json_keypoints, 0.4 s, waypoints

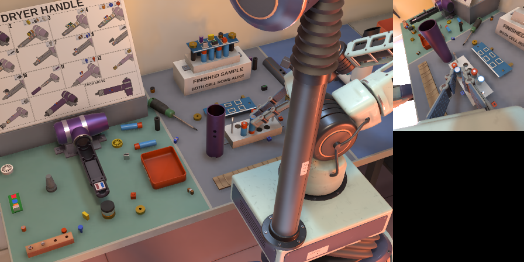R 372 -57 83, 24 67 -70, 94 -34 0, 16. Base. Camera -633 562 1125, 67 -29 -68, -39 -92 0
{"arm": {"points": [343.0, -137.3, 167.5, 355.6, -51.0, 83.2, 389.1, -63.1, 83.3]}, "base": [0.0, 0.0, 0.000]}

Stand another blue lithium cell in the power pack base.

{"arm": {"points": [343.4, -136.7, 163.9, 363.1, -53.8, 78.8, 381.9, -60.6, 78.9]}, "base": [-0.1, 0.0, 0.000]}
